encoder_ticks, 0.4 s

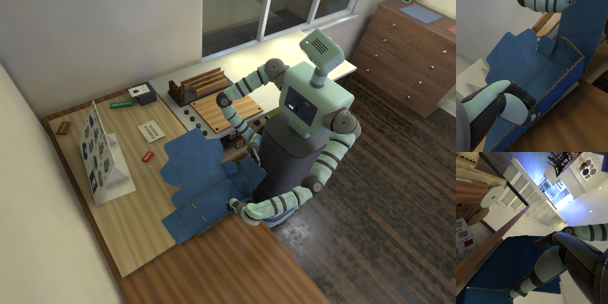R joints 62 30 -123 106 -43 -93 73, 369 -2 860, 98 19 3, -20 97 11, 81, tips 13 -9 104, 18 87 105, 5 88 105. L joints 58 28 -33 45 118 -90 -53, 583 150 865, 1 -11 -99, -5 99 -11, 0, tips 12 -34 102, 17 -44 103, 1 -46 105. Torso joints 281. Base. Camera 1027 531 2050, -42 -45 -79, -80 60 9
2759,2393,654,3258,1561,987,2875,81,13,-9,104,18,87,105,5,88,105,2711,2371,1673,2561,3389,1029,1449,0,12,-34,102,17,-44,103,1,-46,105,281,0,0,2048

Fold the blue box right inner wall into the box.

2783,2430,747,3306,1648,1029,2891,81,13,-9,104,18,87,105,3,88,106,2722,2353,1665,2550,3371,1043,1458,0,19,-69,78,17,-31,97,4,-33,98,280,0,0,2048
